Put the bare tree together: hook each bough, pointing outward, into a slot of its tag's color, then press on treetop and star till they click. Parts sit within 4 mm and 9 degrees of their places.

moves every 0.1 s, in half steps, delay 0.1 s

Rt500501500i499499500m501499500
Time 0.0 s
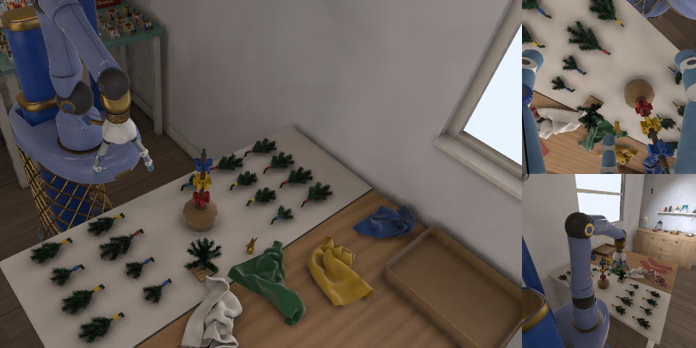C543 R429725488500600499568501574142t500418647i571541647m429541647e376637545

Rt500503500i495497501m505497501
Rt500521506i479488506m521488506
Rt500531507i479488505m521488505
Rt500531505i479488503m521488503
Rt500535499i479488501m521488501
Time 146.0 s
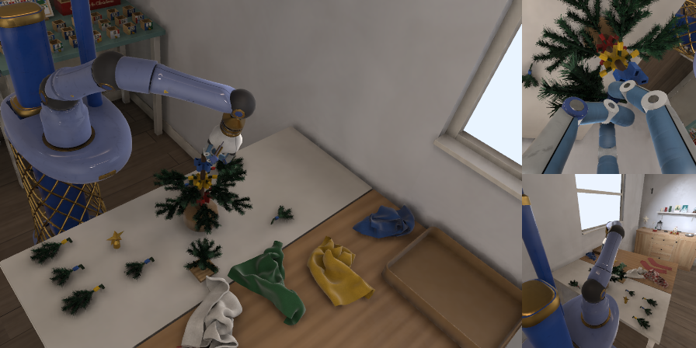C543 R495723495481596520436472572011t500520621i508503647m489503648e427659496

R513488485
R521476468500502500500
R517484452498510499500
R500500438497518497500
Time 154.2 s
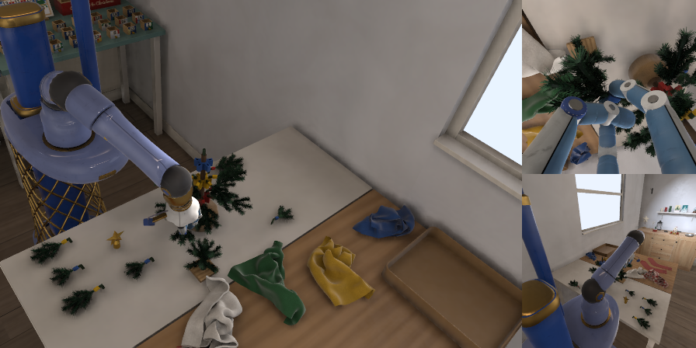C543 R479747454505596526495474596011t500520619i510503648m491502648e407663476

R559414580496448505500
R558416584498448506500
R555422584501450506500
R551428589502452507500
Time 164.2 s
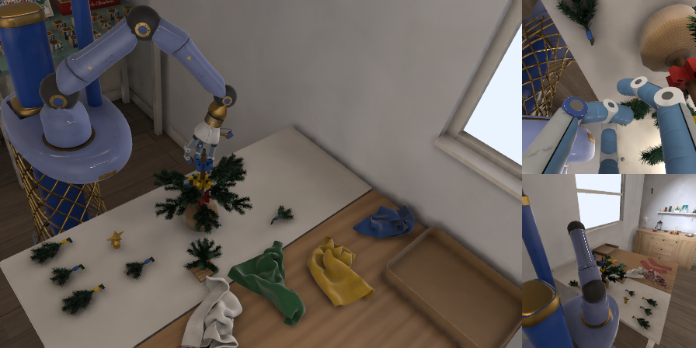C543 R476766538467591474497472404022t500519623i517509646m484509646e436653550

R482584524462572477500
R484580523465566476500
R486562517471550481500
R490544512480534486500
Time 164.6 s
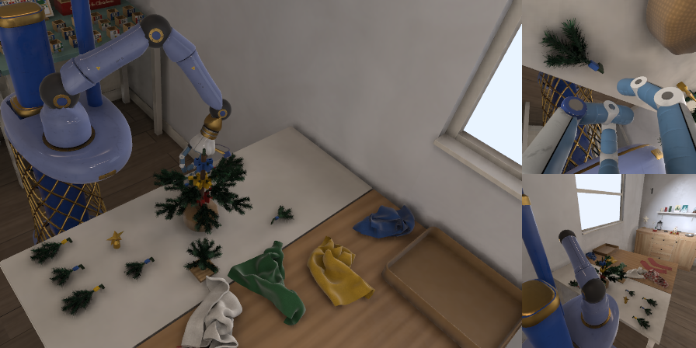C543 R472784543466588467448453428022t500519623i517509646m484509646e441665564

R495522506491518492500
hold
hold
hold
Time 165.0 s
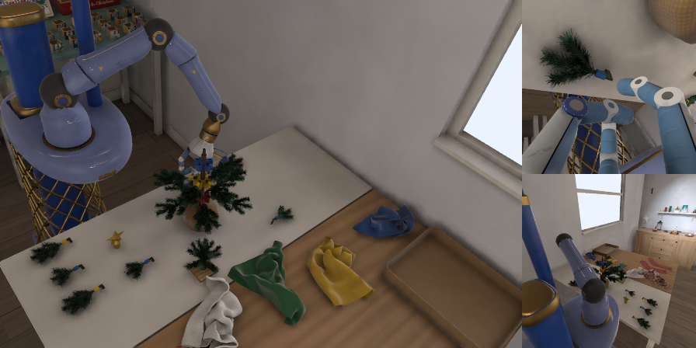C543 R471788544466587465438451438022t500519623i517509646m484509646e442670569

R498522499500500500500
R497544500500502500500
R499554502
R499548502500502500500
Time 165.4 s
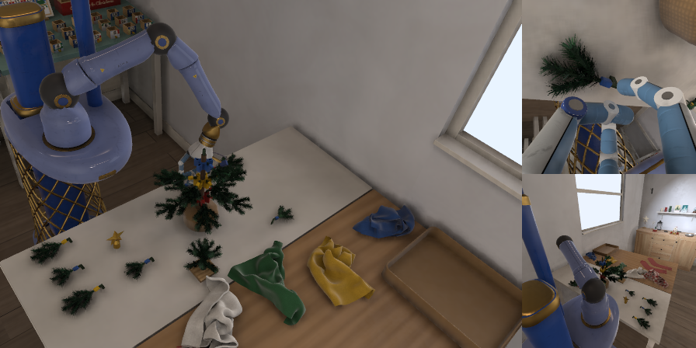C543 R471794544465587466438451439022t500519623i517509646m484509646e444673570

R497530500
hold
hold
hold
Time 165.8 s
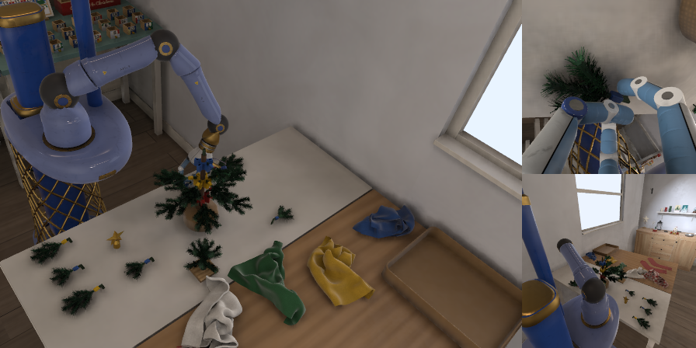C543 R471799544465587466438451439022t500519623i517509646m484509646e446678570

Ri491495501m509495501
Rm509495501
Ri492496500m508496500
Ri494497498m506497498
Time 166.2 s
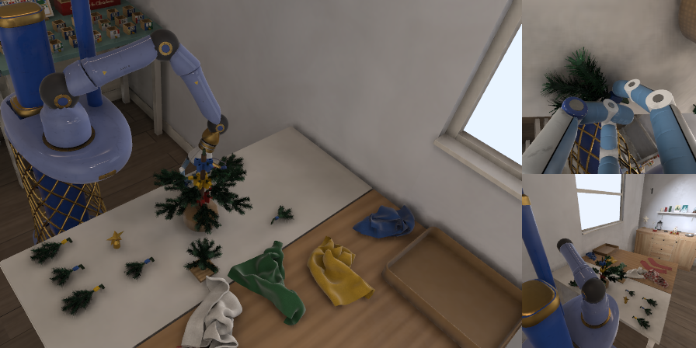C543 R471799544465587466437451439014t500519623i511506648m489506648e446678570

Ri490496496m508496496
Ri487494494m511495494
Ri484494492m514494492
Rt500500497i482494490m517495490
Ri480495489m519496489
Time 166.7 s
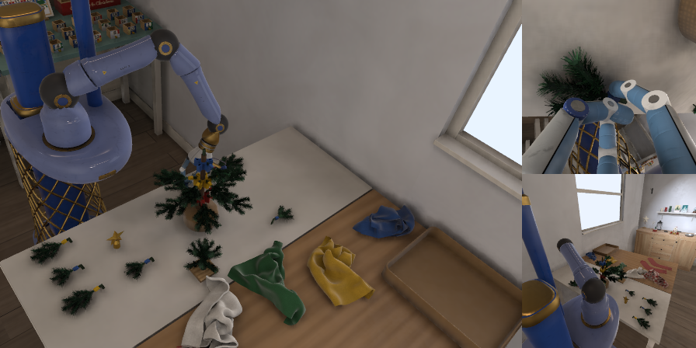C543 R471799544465587466438451439011t500519623i509503648m490503647e446678570

Ri479497488m521497489
hold
hold
R501480498
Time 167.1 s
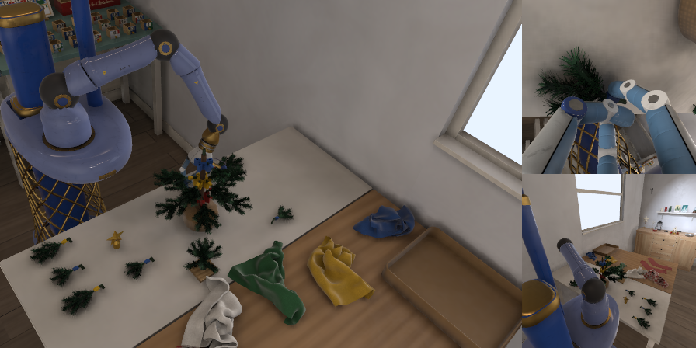C543 R471799544465587466438451439010t500519620i509502647m490502647e446678570

R501456498502498501500e490464487
R499426492512482505500
R500404482522460508500
R500400472531442510500
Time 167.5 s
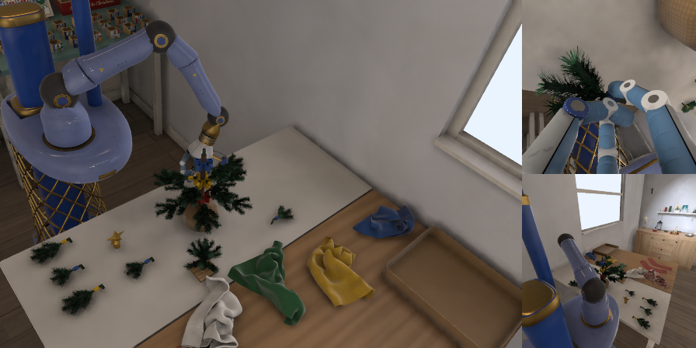C543 R471788543467589468444454431010t500519620i509502647m490502647e443670567

R501410464537430512500
R500420459538424511500
R499428457536422509500
R496432458536420507500
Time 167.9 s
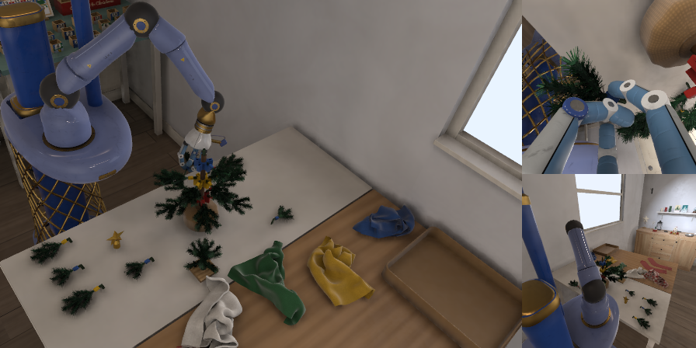C543 R471767534476594477499476403010t500519620i509502647m490502647e432648549

R495436456535420505500
R493436455533420504500
R491436454532418503500
R488438451530418499500
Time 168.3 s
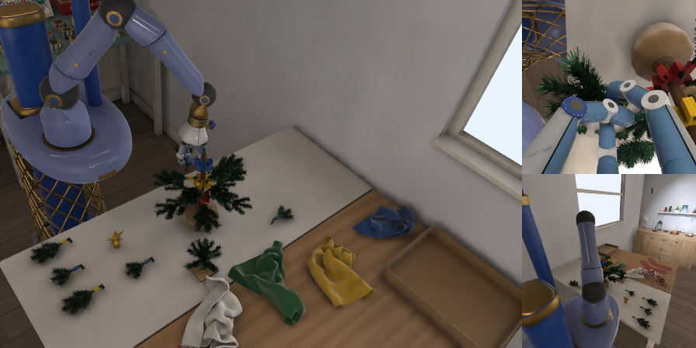C543 R470755526484598487548497413010t500519620i509502647m490502647e423639537

R487440450527418496500
R487440447525416492500
R488440446523414491500
R490440443522414489500
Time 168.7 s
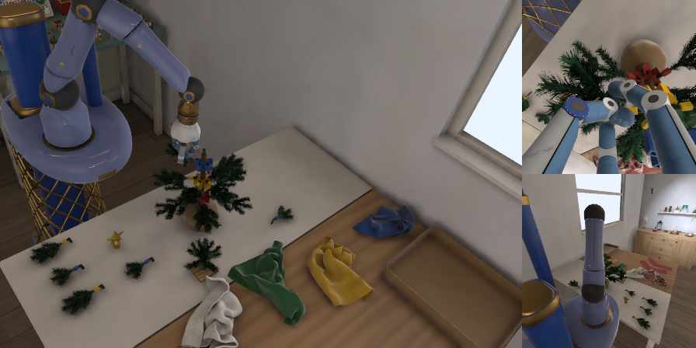C543 R467742516493600498590506457010t500519620i509502647m490502647e409632528

R494440441520416485500
R501442439518416481500
R507444435514416480500
R512446435511416478500
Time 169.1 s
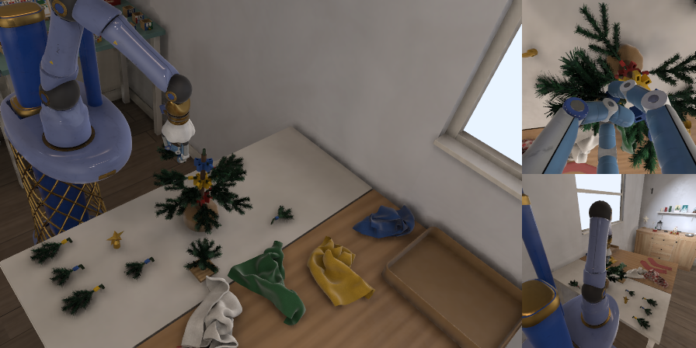C543 R467730503502599510598497518010t500519620i509502647m490502647e399629522

R517448436510418475500
R520456441509420474500
R524466449506426474500
R528488476504442477500
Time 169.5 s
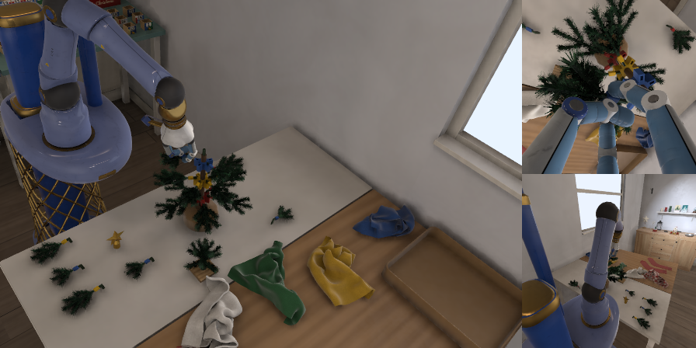C543 R470719490511597520570478568010t500519620i509502647m490502647e397630516

R528510500501460483500
R526526522500480490500
R520530527
R510520519
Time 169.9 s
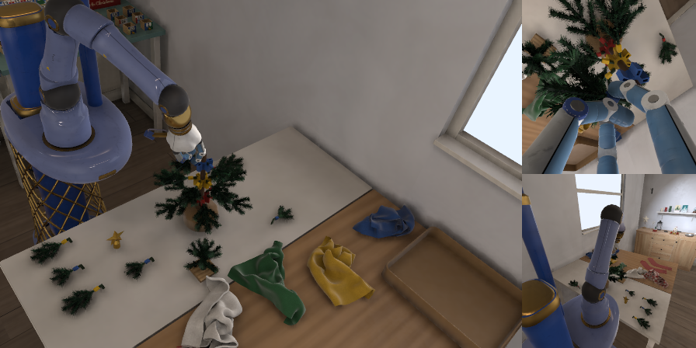C543 R476722491515596525548471583010t500519620i509502647m490502647e399633510

R502506507500500500500
R499500502
hold
R502502501
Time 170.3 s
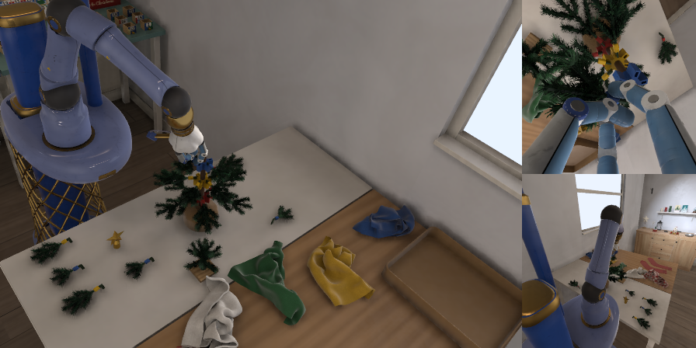C543 R477723493515596525548471583010t500519620i509502647m490502647e400633510

R505512509501500498500
R509520518504500498500
R510522516
R507518511503500500500
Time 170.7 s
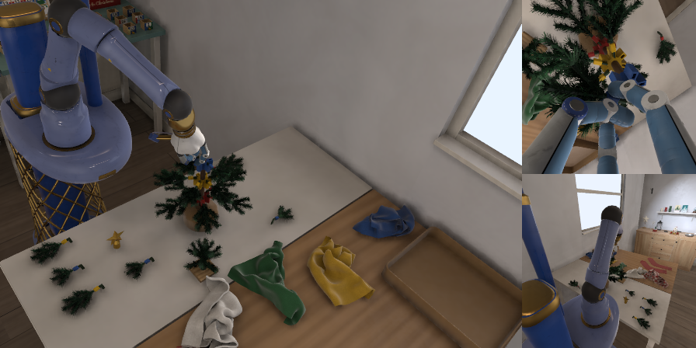C543 R479727496515595526548469582010t500519620i509502647m490502647e401634509

R502512504
R500508500
R500508500
R500508503497500500500
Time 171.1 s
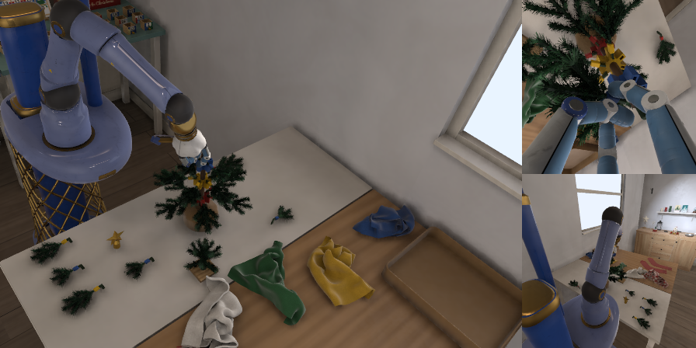C543 R479729496515595527548469582010t500519620i509502647m490502647e402634509

hold
R500500500
hold
hold
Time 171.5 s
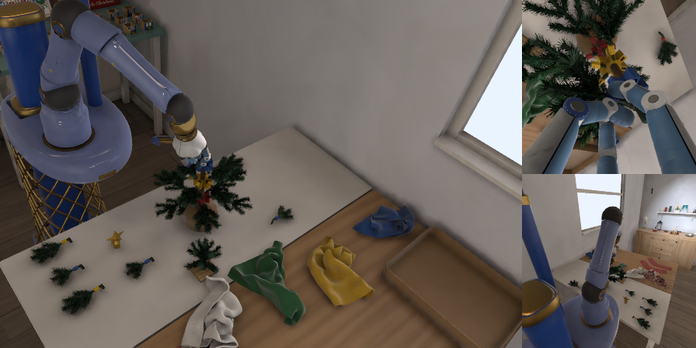C543 R479730496515595526548470582010t500519620i509502647m490502647e402634509

R502504501499500502500
R500508503495500503500
R500510503493500505500
R500510503495500503500
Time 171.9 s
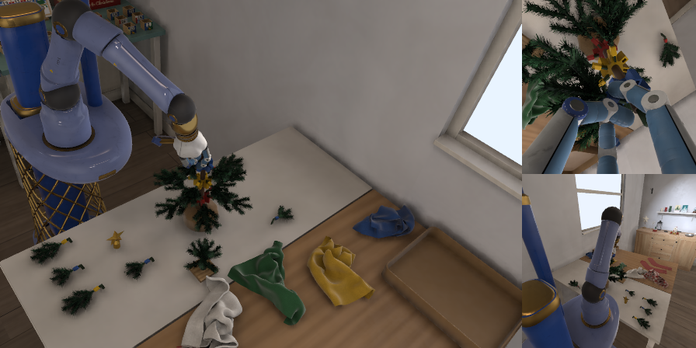C543 R479731497514596524548472583010t500519620i509502647m490502647e403635509

R502510501496500502500
R502508501496500502500
hold
R500502500
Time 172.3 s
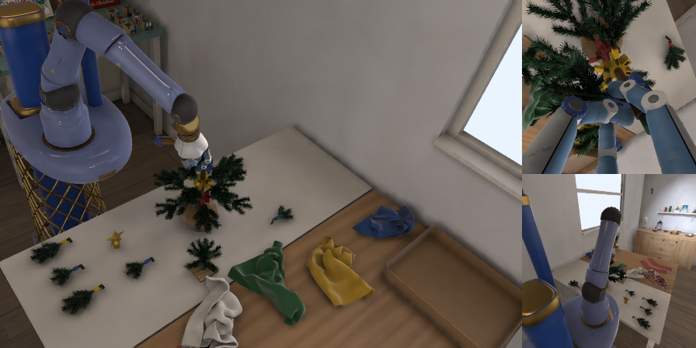C543 R479733497512597521549476584010t500519620i509502647m490502647e405635510

hold
hold
hold
Rt500501497i509505500m493504500
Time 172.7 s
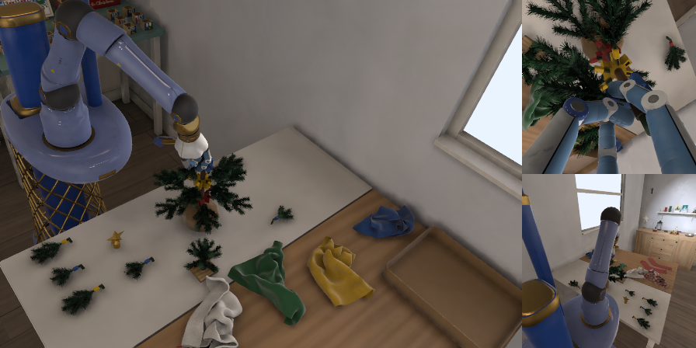C543 R479733497512597521549476584010t500519620i509502647m490502647e405635510

Rm491505499
Ri509505499
Ri508505500m492505500
Rt500500501i502503501m498503501
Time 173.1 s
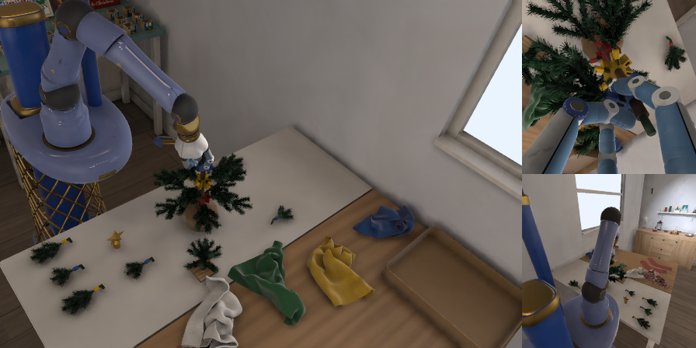C543 R479733497512597521549476584023t500520617i517507646m482507646e405635510

Ri499502501m501502501
Rm503501500
Rt500499502i498500500
hold
Rt500499502m501500500
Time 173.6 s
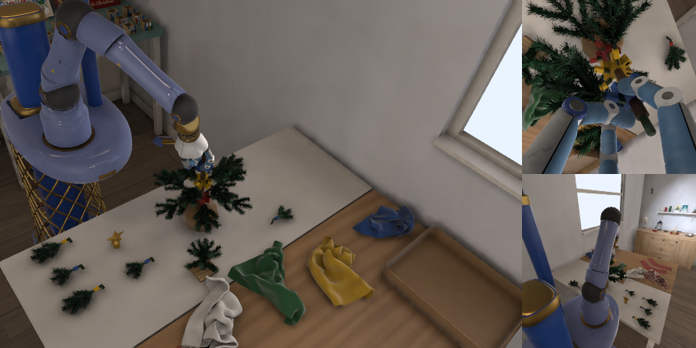C543 R479733497512597521549476584023t500520620i517510647m483510646e405635510

Rt500500502
Rt500500502
R498498499503500500500t500500502
R497490495512500495500
R492478488520500488500
R485456474520500488500
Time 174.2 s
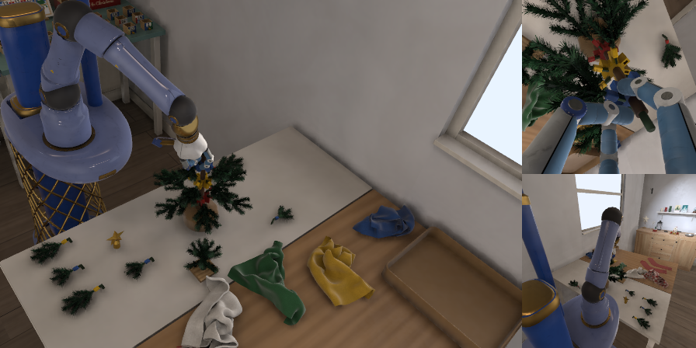C543 R479732496514595526548470582023t500519623i517509647m483510646e404635509

R478440464514502493500
R475444471506516505500
R472456487503534515500
R474480515500552526500
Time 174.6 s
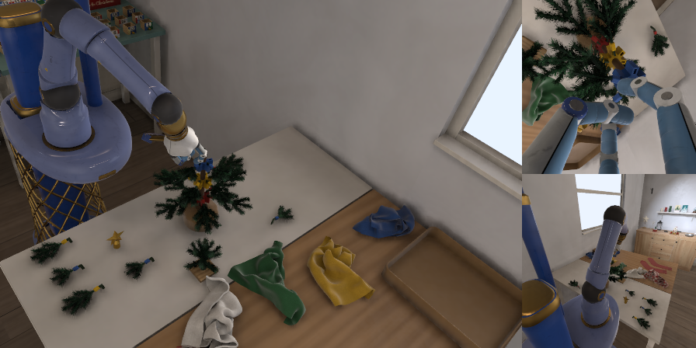C543 R474721490518593532554463575023t500519623i517509647m483510646e398633508

R478500536498566534500
R485514553496576536500
R491522558495578535500
R493530562492580532500
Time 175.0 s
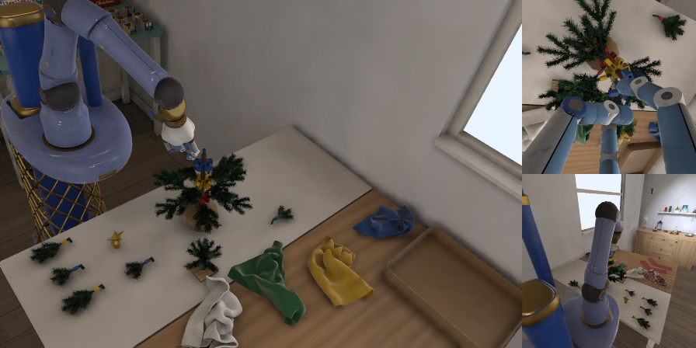C543 R470721498511597523590481539023t500519623i517509647m483510646e396630516

R497536563490580531500
R502542564488580527500
R505546563487582525500
R509550565485580524500
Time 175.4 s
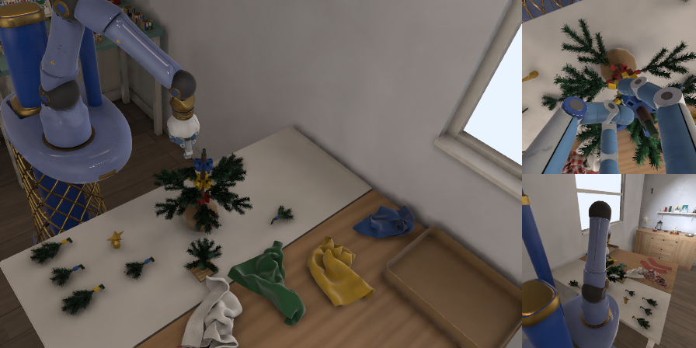C543 R470730511501599512598501482023t500519623i517509647m483510646e400629523

R512556564482580522500
R516560565479582519500
R518560567478582518500
R522562568474582515500
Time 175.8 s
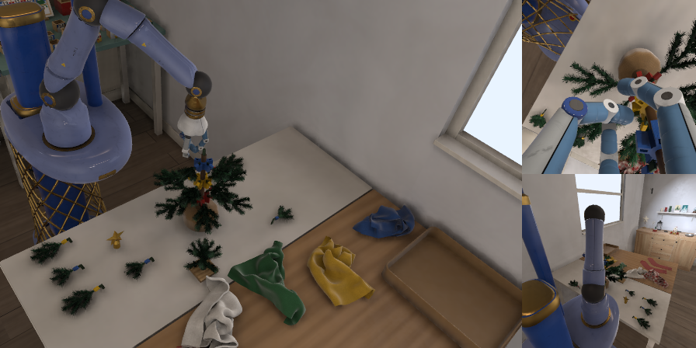C543 R473742525489599502571509430023t500519623i517509647m483510646e410633527

R525566570471582513500
R529570571468580510500
R532572571465580508500
R534574572464578506500
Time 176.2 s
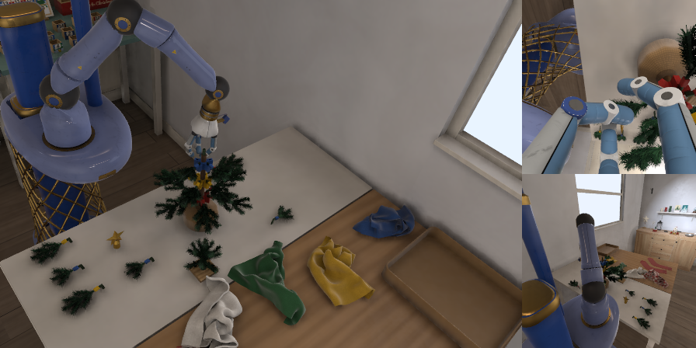C543 R478756539478597491519495402023t500520623i517509647m483510646e427643538

R537576575461578504500
R541578573457576501500
R542580574457574498500
R542578571457570495500
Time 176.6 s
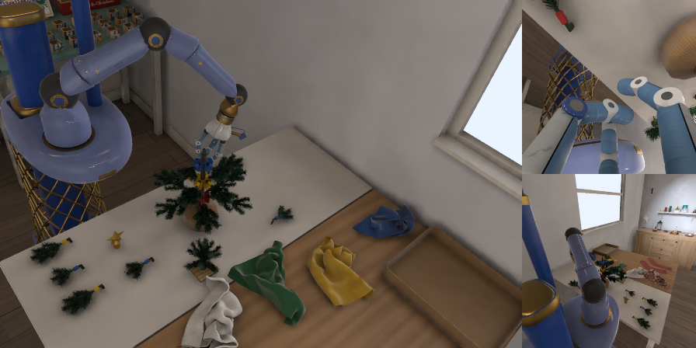C543 R486772555466591479465467413023t500519623i517509647m483510646e442662556

R539574566458562494500
R532558552465548495500
R520540535475532495500
R510520516490516497500
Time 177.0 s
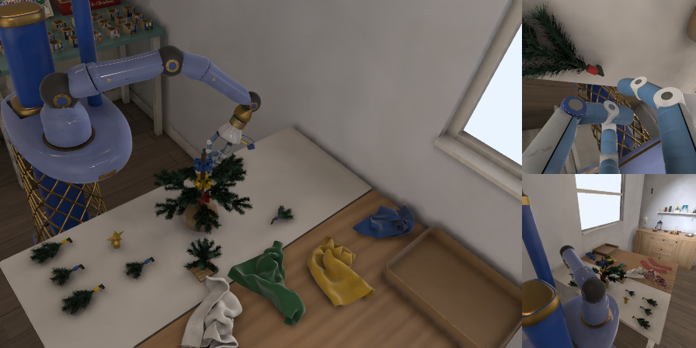C543 R493786567457585470434448446023t500519623i517509647m483510646e450691569

R505506504497506497500
hold
hold
Rt500507487
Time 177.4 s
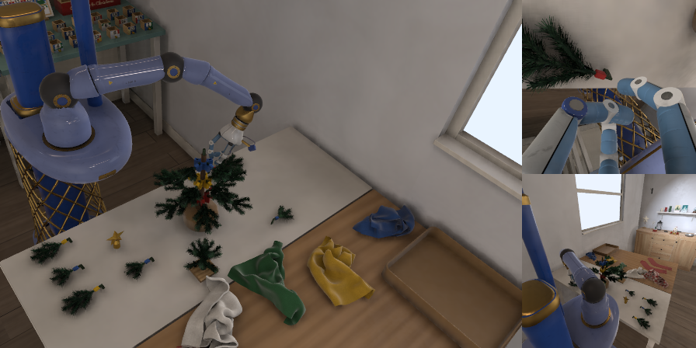C543 R494787568457585469431447451023t500519623i517509647m483510646e451697571

Rt500509480
hold
hold
hold
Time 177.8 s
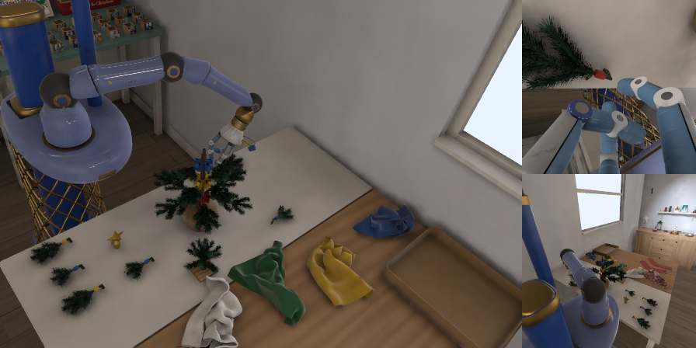C543 R494787568457585469431447451029t500528604i517509647m483510646e451697570

Rt500500499
hold
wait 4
R497522500
R496546502
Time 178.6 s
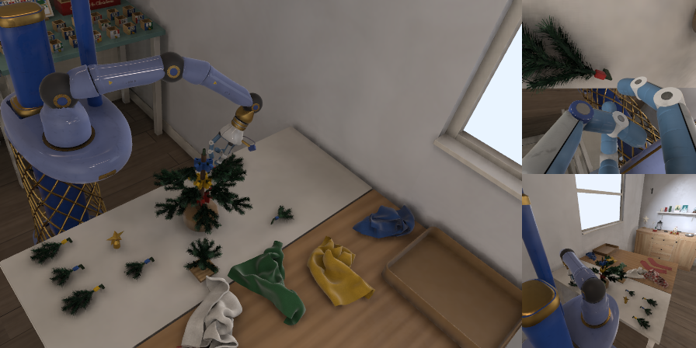C543 R494788568457585469431447451029t500528602i517509647m483510646e451697570

R496554502
R497548500
R497528500
R500510500
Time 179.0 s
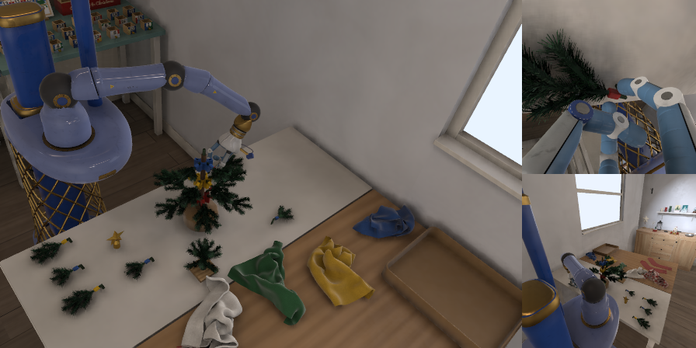C543 R494799569457585469431447451029t500528602i517509647m483510646e452705570

hold
hold
Ri492495500m508495501
Ri491495500m509495501
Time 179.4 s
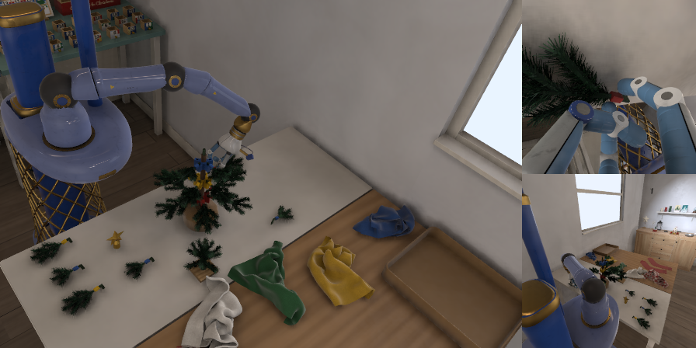C543 R494799569457585469431447451028t500528602i517509647m484510647e452706570

Ri491495499m508495499
Rm505497499
Ri491496498m508496497
Ri488495496m512495495
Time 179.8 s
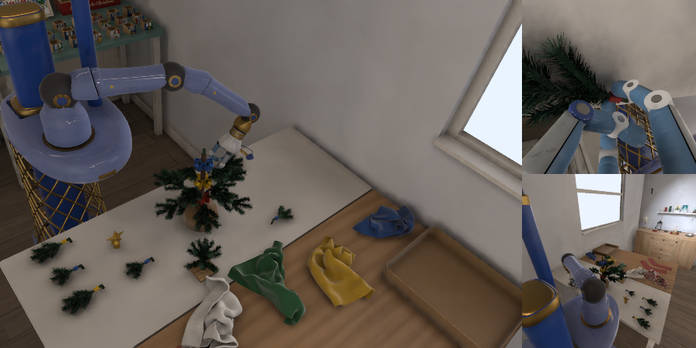C543 R494799569457585469431447451019t500528602i511505648m489505648e452705570

Ri485494494m515494493
Rt500500499i483494491m517493491
Ri482495490m520493489
Ri483497490m521494488
hold
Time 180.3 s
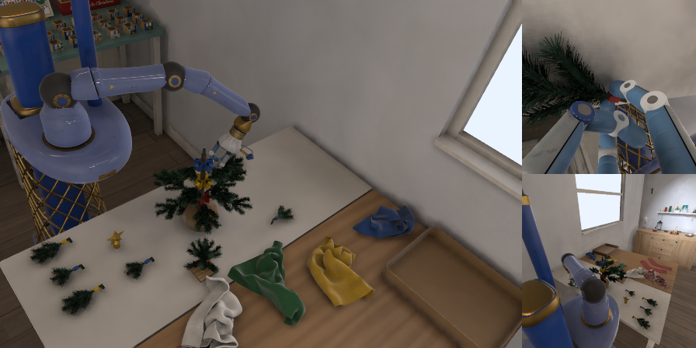C543 R494798569457585469431447451017t500528602i509503648m490503648e452705570

hold
R500486500
R498470499500498500500
R496452492503494500500
R493438484506486499500
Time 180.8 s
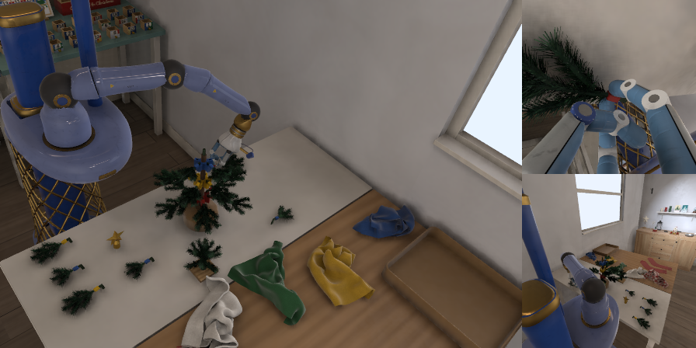C543 R493795568458585469432447450016t500528602i510502647m491502647e451699571

R485422462511468496500
R476410441516450493500
R469408425518438491500
R467414418516432493500
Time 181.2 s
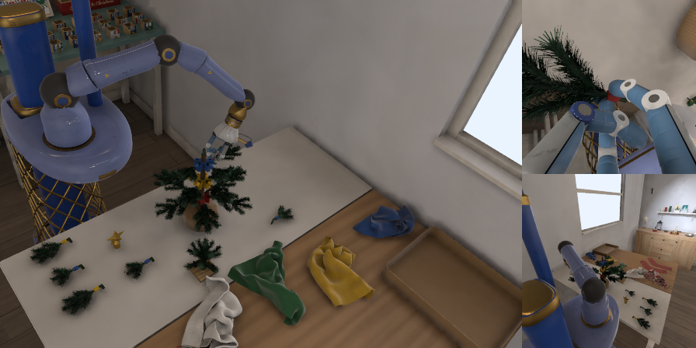C543 R491781561467589468443454432016t500528601i510502647m491502647e446678569

R467418415512426495500
R466424412508424494500
R469434409502426494500
R473448407498434496500
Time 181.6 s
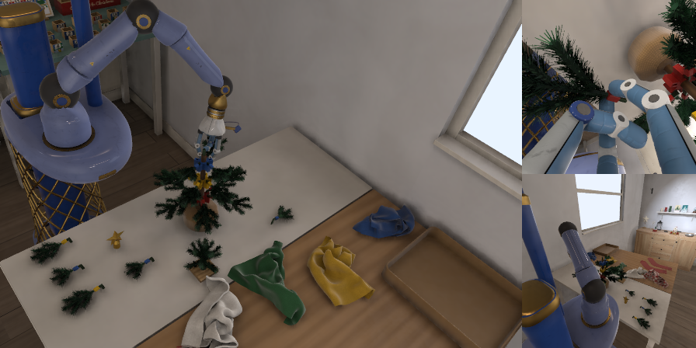C543 R484764543491593465484464408016t500528601i510502647m491502647e431650560

R484476416497450497500
R493502427497468497500
R502518444497484497500
R505524463
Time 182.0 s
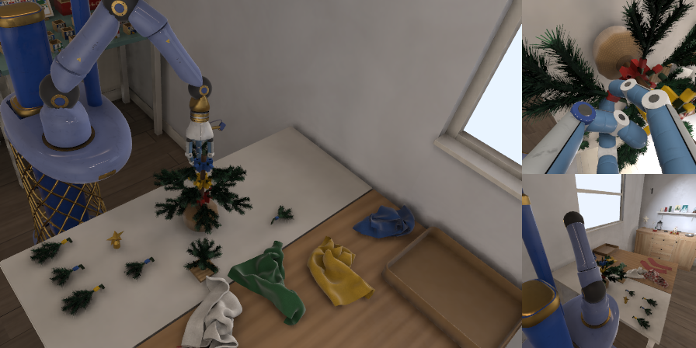C543 R481758525507593463518463409016t500528601i510502647m491502647e422640551

R504516480
R502506494500502500500
hold
hold
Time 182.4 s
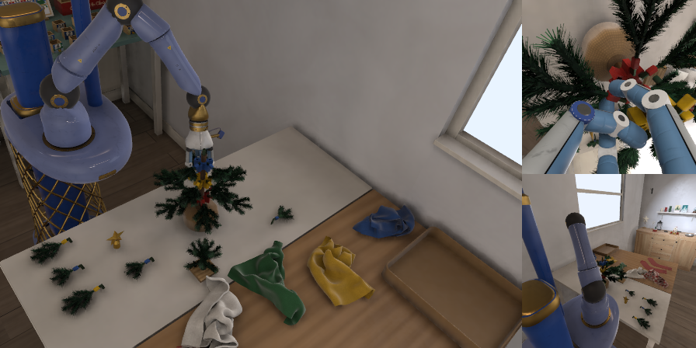C543 R482761520508593463520462410016t500528601i510502647m491502647e424641550

R502508494500494500500
R506516487500488500500
R506518487501490498500
R503514490
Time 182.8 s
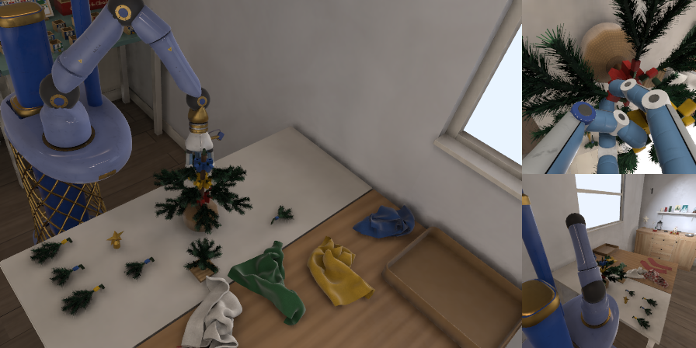C543 R483764519510593463524462411016t500528602i510502647m491502647e426643549

R501512493
R500510497
R500508500
R500506500502500501500
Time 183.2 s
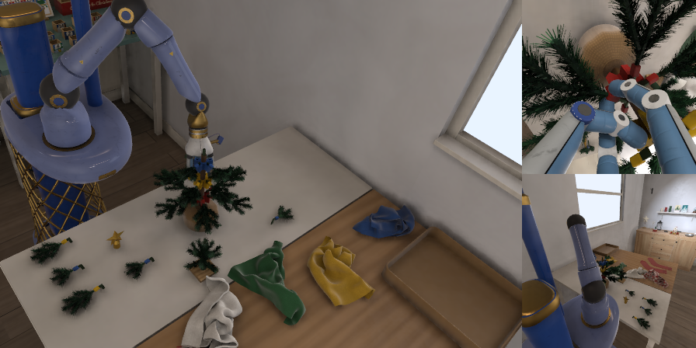C543 R483766518511593464524462411016t500528601i510502647m491502647e427644549

R501504498
hold
hold
hold
